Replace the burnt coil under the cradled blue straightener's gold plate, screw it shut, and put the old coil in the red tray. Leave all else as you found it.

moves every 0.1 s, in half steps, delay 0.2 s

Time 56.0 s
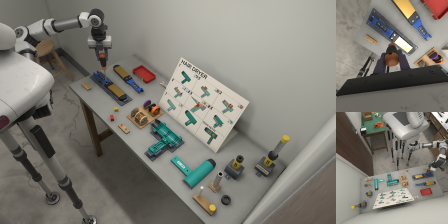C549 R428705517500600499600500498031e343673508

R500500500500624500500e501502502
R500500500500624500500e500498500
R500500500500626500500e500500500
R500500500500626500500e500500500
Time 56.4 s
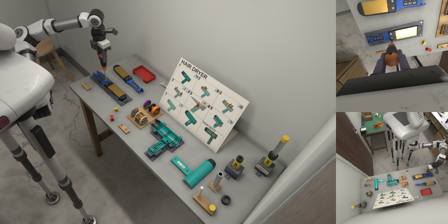C549 R428705516500600500564500423031e343673508

R500500500500624500500e499498498
R500500500500624500500e501504502
R497500499500624500500e499498498
R500498500500626500500e501502502
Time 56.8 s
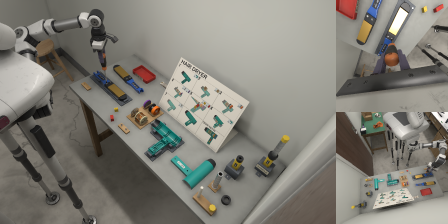C549 R428705516500600500484500401031e343673508

R498500501501626502500e500498500
R500500500501626502500e500498500
R498500501500624500500e499498498
R500500500500616500500e496492495
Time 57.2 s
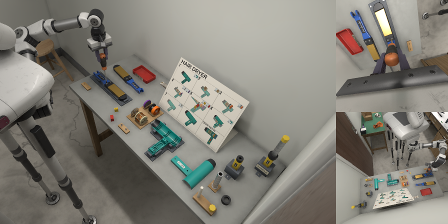C549 R428705516500600500415500448031e343673508

R501510502500576500500
R500518500500526500500e497498497
R500516500500460500500
R499510498500408500500e494476487
